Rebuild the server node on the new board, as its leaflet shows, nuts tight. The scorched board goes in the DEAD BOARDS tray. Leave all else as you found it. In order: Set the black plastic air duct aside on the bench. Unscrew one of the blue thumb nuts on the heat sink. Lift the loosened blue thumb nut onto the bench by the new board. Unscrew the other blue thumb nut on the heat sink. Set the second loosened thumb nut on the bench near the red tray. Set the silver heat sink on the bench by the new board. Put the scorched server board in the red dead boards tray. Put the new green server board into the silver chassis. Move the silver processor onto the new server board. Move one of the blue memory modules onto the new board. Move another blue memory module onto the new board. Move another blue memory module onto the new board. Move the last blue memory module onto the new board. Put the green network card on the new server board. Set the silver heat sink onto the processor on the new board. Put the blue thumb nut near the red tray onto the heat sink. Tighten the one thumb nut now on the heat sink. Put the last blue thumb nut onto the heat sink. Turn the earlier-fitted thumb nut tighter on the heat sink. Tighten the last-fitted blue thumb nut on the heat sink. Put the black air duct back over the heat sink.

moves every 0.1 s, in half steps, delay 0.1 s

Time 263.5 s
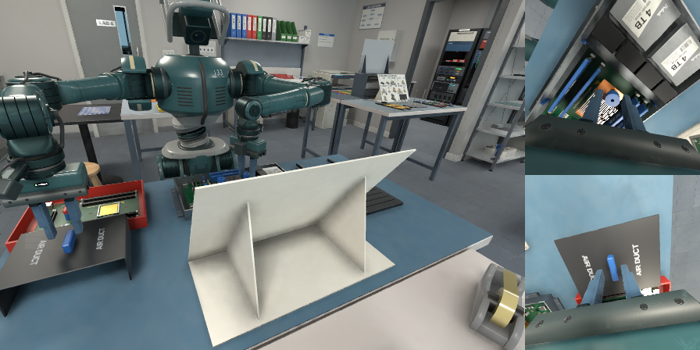C526 R411579344500600500410500456030e365528404 L490589432500600499582499443034e549528478

L500500500500394500500
L500500500502388501500e500496500
L500500500500388500500
L500500500500386500500
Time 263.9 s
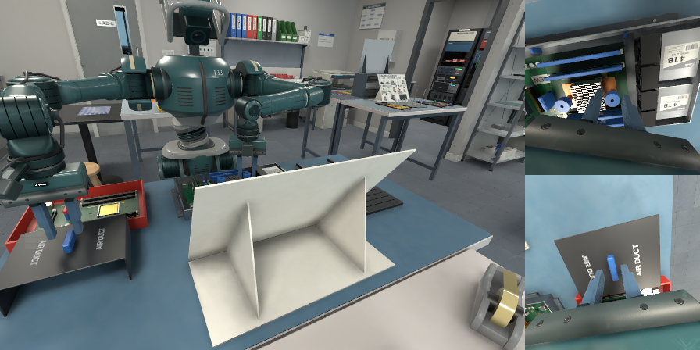C526 R411579344500600500410500456030e365528404 L490589432501600499599500516034e549528478

L500500500500388500500
L500500500500388500500
L500500500498388499500
L500500500498388499500
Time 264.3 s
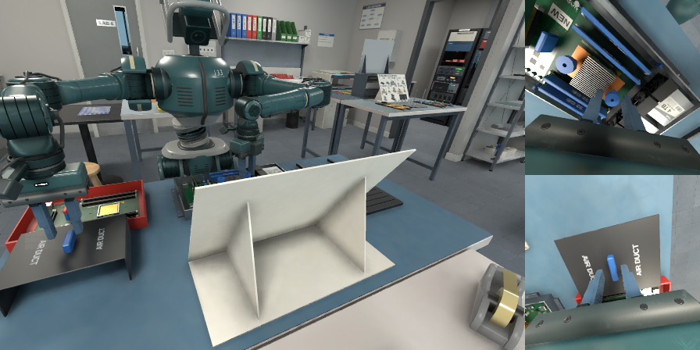C526 R411579344500600500410500456030e365528404 L490589432501600499554500584034e549528478

L500500500499386502500
L500500500499388502500e502500501
L500500500500388500500
L500500500500388500500
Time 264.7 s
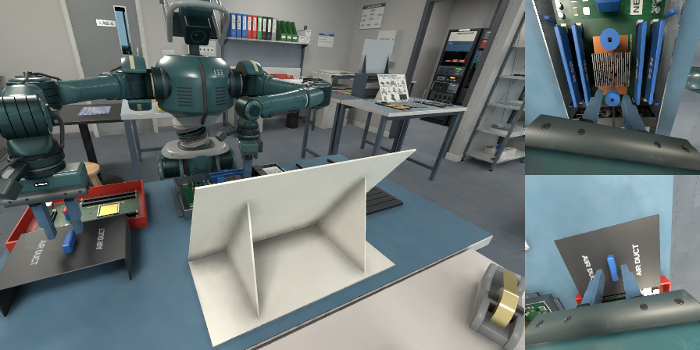C526 R411579344500600500410500456030e365527404 L490589432501600499474501596034e549529478

L500500500500388500500
L500500500500388500500e501498498
L500500500498388499500
L500500500498388499500
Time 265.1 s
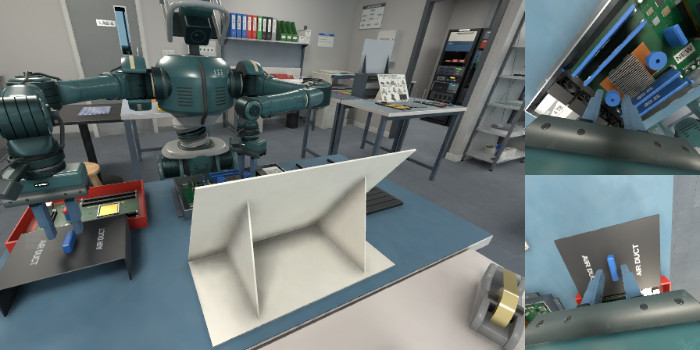C526 R411579344500600500410500456030e365528404 L490589432501600499410501544034e549529478

L500500500500388500500
L500500500500388500500
L500500500500388500500
L500500500500388500500e502496501
